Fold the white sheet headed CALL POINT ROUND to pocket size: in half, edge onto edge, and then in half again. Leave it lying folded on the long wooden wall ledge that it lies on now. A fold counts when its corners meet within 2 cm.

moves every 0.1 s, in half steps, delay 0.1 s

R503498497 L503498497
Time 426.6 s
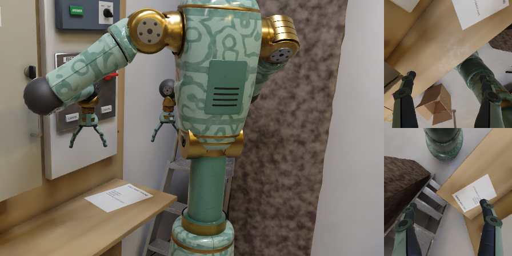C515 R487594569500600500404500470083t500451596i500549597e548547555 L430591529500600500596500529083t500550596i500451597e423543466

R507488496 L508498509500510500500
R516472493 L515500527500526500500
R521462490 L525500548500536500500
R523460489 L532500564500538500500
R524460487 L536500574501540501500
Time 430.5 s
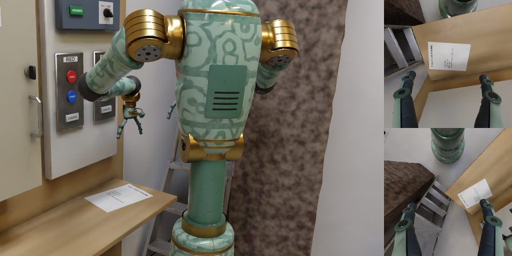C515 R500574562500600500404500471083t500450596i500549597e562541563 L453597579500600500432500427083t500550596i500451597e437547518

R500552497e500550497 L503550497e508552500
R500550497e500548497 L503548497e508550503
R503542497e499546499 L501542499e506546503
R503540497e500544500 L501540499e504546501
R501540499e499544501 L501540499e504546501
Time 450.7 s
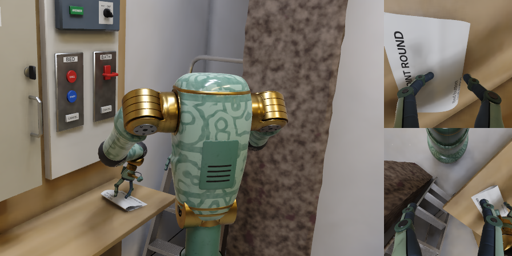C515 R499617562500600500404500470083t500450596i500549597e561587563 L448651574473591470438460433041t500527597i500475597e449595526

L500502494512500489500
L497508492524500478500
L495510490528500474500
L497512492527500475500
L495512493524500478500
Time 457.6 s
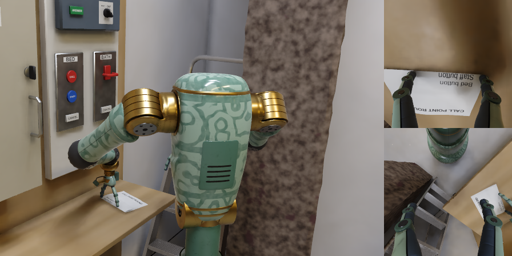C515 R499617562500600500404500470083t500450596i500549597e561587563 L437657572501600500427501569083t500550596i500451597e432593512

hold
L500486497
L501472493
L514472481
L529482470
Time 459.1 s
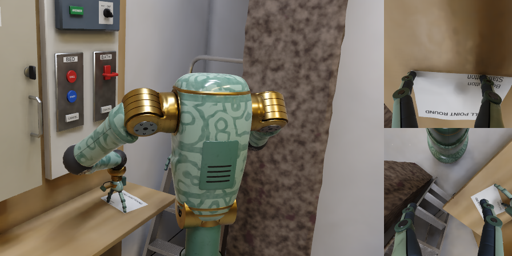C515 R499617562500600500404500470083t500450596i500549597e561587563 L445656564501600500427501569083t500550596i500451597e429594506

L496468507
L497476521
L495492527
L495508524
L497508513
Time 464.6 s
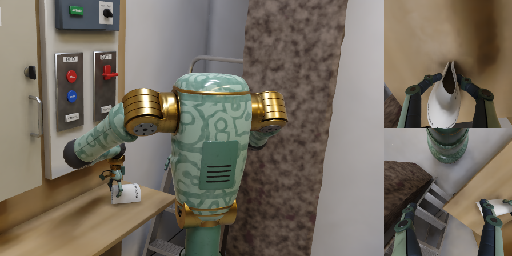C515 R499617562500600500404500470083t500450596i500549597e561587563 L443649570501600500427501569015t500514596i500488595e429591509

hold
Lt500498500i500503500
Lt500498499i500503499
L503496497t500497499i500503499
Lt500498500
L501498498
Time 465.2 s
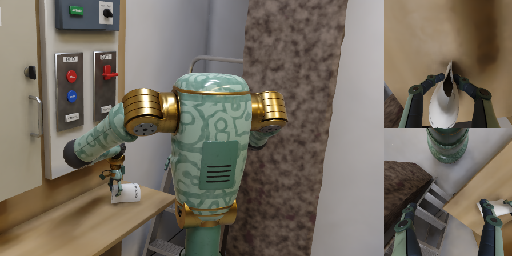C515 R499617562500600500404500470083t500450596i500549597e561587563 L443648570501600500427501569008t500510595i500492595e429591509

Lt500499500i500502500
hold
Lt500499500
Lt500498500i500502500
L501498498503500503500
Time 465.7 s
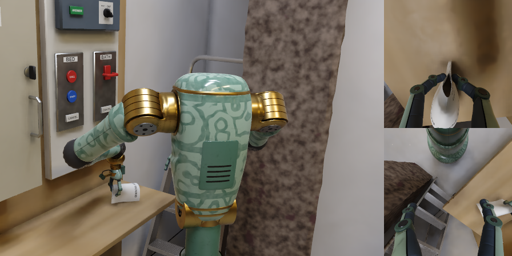C515 R499617562500600500404500470083t500450596i500549597e561587563 L443648570501600500427501569005t500509595i500493595e429591509

L503498497513500509500
L504498495525500514500t500498500i500502500
L502498494532500518500
L501500496534500519500i500503499
L504502495534500519500t500498499
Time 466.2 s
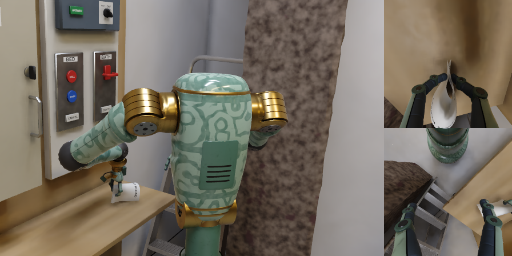C515 R499617562500600500404500470083t500450596i500549597e561587563 L443648570490598518428480567002t500507596i500495596e426592503

L504504495532500518500i500503499
L505504494532500518500
L505506494533500520500
L507508492533500520500
L505510491532500518500
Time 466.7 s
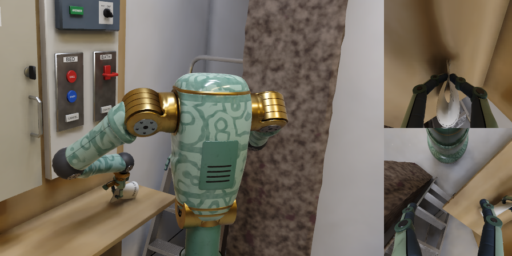C515 R499617562500600500404500470083t500450596i500549597e561587563 L444650569474585546435449556000t500507595i500496595e427596495

L505512491532500518500
L506514490531500519500
L507508492519500511500
L503500497507500504500
L500498500
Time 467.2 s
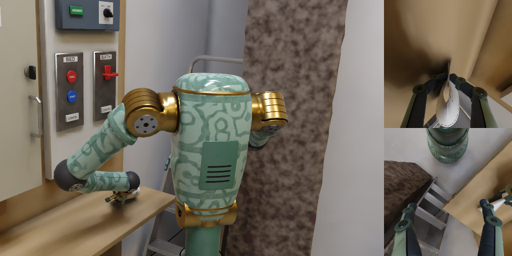C515 R499617562500600500404500470083t500450596i500549597e561587563 L445653567464568564442430542000t500507595i500496595e429600490

hold
hold
hold
L502502494
L504504493494500498500
L506506490484500491500t500499500i500501500
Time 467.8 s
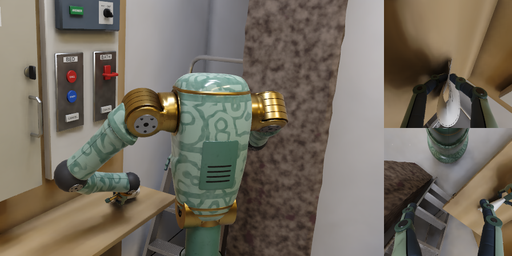C515 R499617562500600500404500470083t500450596i500549597e561587563 L445653567464569563442431543000t500507595i500496595e429600490

L509504489473500485500t500503501i500496501
L512502486468500482500t500505501i500493501
L512502486468500482500t500507501i500491501
L512502486469500481500
L512502486469500481500t500505500i500494500
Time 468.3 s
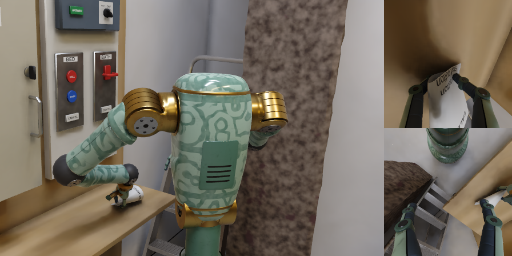C515 R499617562500600500404500470083t500450596i500549597e561587563 L447655563477588542433454558015t500513596i500487597e427597494

L512500489466500481500
L512500489466500481500t500504500i500496500
L511502488468500482500i500497500
L509502487469502484500t500505500i500495500
L508500488473508485500i500495500
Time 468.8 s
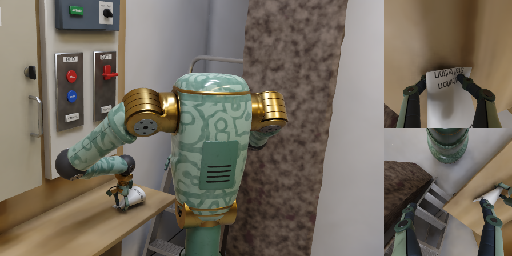C515 R499617562500600500404500470083t500450596i500549597e561587563 L450656560492599513428485568026t500519596i500482597e427595500

L508500488479514490500t500505500i500494500
L506500487488518495500t500505500i500494500
L506500487494518498500t500505500i500494500
L506498487496516499500t500507500i500493500
L505498488497514500500
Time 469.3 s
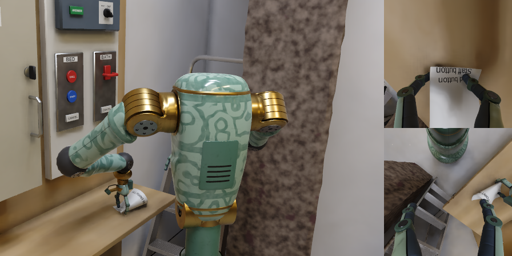C515 R499617562500600500404500470083t500450596i500549597e561587563 L452656557499600502438497579043t500527596i500473597e427594501

L504496490497512497500t500507500i500493500
L505496491495508496500
hold
L503496497
hold
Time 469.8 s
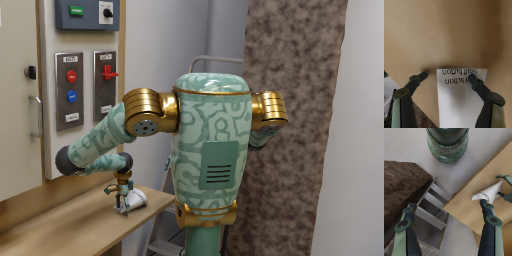C515 R499617562500600500404500470083t500450596i500549597e561587563 L452656555501600500443501582056t500534596i500467597e427593501

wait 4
L503500500
hold
hold
L501498498
hold
L501498498497498500500
L502494501488494492500
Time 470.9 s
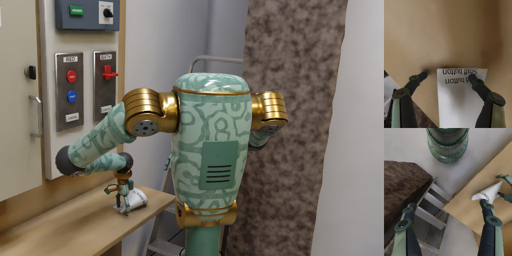C515 R499617562500600500404500470083t500450596i500549597e561587563 L452656556501600500443501582057t500534596i500467597e427593501

L502490504479488484500
L502490504476484482500
L503490505477480480500
L503490505480476480500
L503492505482474481500
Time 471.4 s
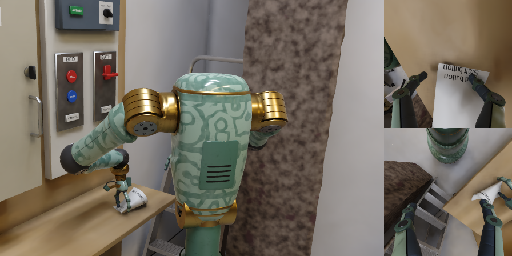C515 R499617562500600500404500470083t500450596i500549597e561587563 L453654557517597483434524571057t500534596i500467597e429594506

L503494505485472484500
L505492507486470485500
L505494507489470485500
L502494507491468486500
L500494506493466486500
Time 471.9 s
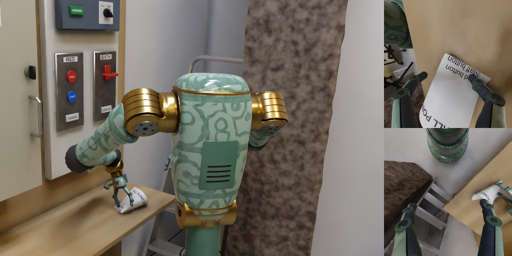C515 R499617562500600500404500470083t500450596i500549597e561587563 L454652559536590478423543548057t500534596i500467597e431594508

L502496504493466486500
L500496506495466488500
L502496507496466489500
L500496506496466489500
L500496506498466487500
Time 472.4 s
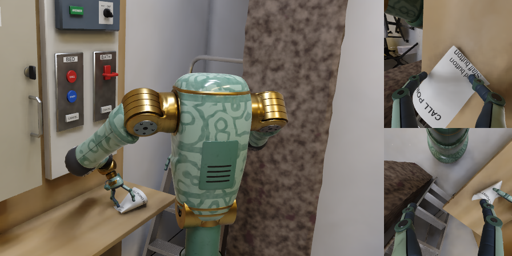C515 R499617562500600500404500470083t500450596i500549597e561587563 L454651561552584487418554520057t500534596i500467597e431596506

L500496506499466489500e493500486
L499496504501466490500
L499496504501464490500
L499496504501464493500
L500496503501464493500
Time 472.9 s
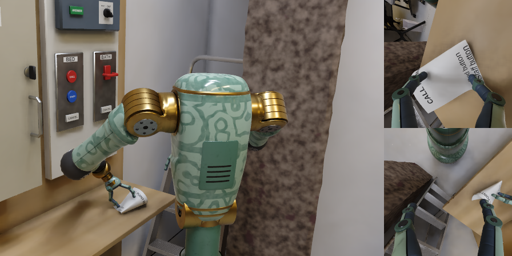C515 R499617562500600500404500470083t500450596i500549597e561587564 L453651563562578506422562493057t500534596i500467597e429597500

L500498503501464496500
L499498504501464496500
L499498504501464496500
L499498504503464497500
L500498503501464498500
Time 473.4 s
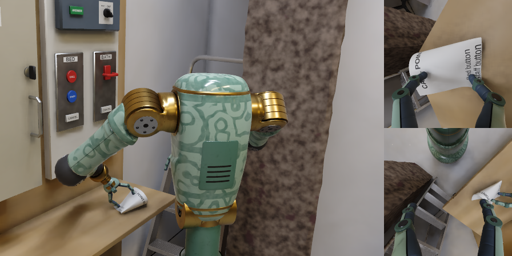C515 R499617562500600500404500470083t500450596i500549597e561587564 L453650565560576527431566469057t500534596i500467597e428598492

L499496504501464498500
L499496504500466500500
L499498502499476502500
L503500500497488503500
hold
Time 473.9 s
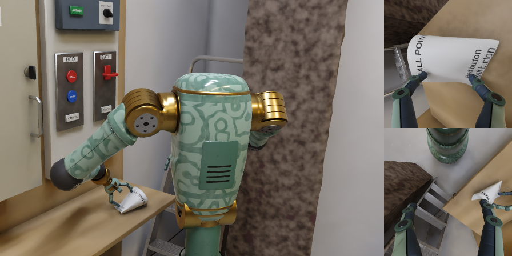C515 R499617562500600500404500470083t500450596i500549597e561587564 L452650567550576542443565451057t500534596i500467597e427598488

hold
L501498498
hold
L503498500500500503500
L507502501492504512500
L511504502482508521500
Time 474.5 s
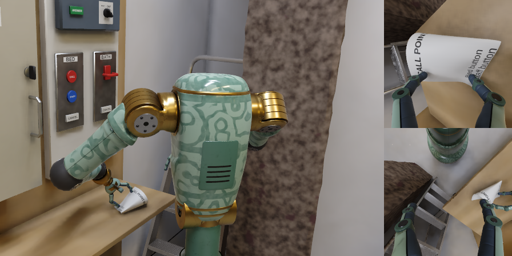C515 R499617562500600500404500470083t500450596i500549597e561587564 L452651567547579540440562449057t500534596i500467597e427598489

L514504502479512524500
L516504500481516525500
L517504499483520525500
L518502497486522525500
L517502496487522524500
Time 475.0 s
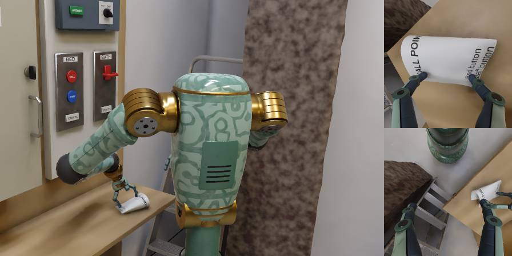C515 R499617562500600500404500470083t500450596i500549597e561587564 L456653567531593520420537452057t500534596i500467597e429597498

L517504496487524524500
L515504495487524524500
L515504495490524523500
L512502495493520518500
L510502498495512512500
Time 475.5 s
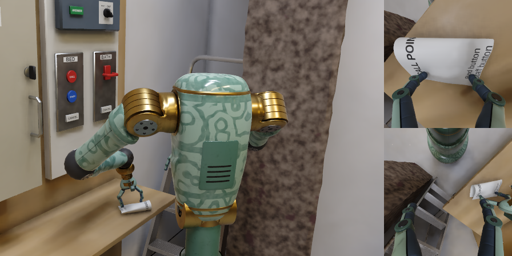C515 R499617562500600500404500470083t500450596i500549597e561587564 L459654566514599505407515468057t500534596i500467597e432597505

L505500497
L503498497500502503500
hold
hold
L501502498501500496500
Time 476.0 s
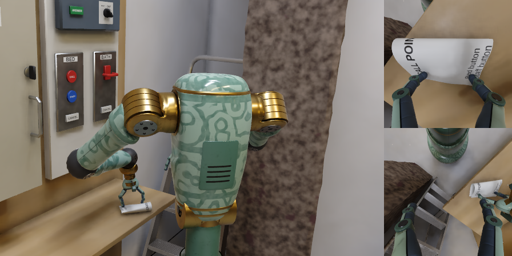C515 R499617562500600500404500470083t500450596i500549597e561587563 L459654565512599504405512470057t500534596i500467597e432597506

L501504498502500491500
L500502497505500488500
L498500499505500485500
L497496497507500477500
L495492496511500469500
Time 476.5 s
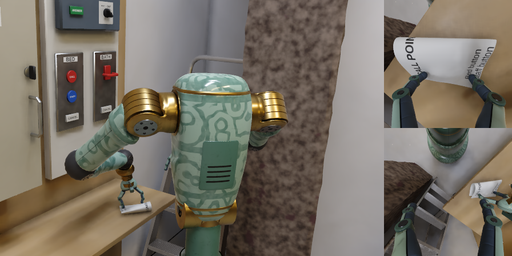C515 R499617562500600500404500470083t500450596i500549597e561587564 L459654566524597508408526471057t500534596i500467597e431597503

L494492495513500464500
L493492496512500462500
L494492495512500462500
L494494495512502462500
L495494493510512464500
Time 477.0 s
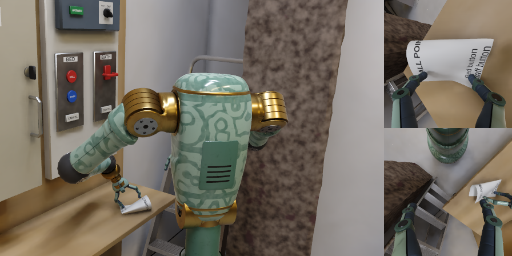C515 R499617562500600500404500470083t500450596i500549597e561587564 L457652565554582517421557476056t500533596i500467597e429598497

L497496492508522470500
L498498493504530483500
L502498494501536493500
L504500493500540497500
L502500491500540500500i500501500
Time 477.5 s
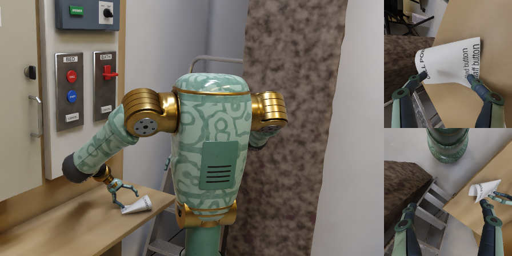C515 R499617562500600500404500470083t500450596i500549597e561587564 L457651563569573502427569498055t500532596i500467597e432598503

L502500491500540500500
L502500491500540500500t500501500
L502502491500538503500t500497500i500506500
L501502493502538507500t500501500i500501500
L501502493502538507500t500498500i500506500
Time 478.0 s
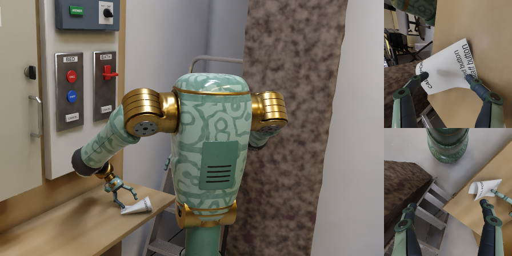C515 R499617562500600500404500470083t500450596i500549597e561587564 L457652561563574478430567525048t500529596i500470597e435596512

L499500492503538505500t500503500i500501500
L498500493503538505500t500499500i500506500
L498502493505538507500t500501500i500502500
L498502493505538507500i500499500
L498500493505538507500i500498500
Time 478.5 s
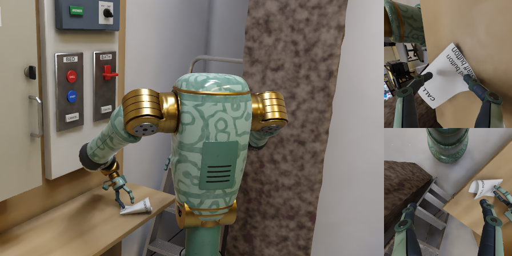C515 R499617562500600500404500470083t500450596i500549597e561587563 L455653560548579461440562550042t500527596i500474597e438594518

L498500493506538508500
L498502493508538507500t500502501i500501500
L498502493509536505500i500501500e504490511
L498502493509536505500t500500501
L498502493509536505500t500502500i500501500
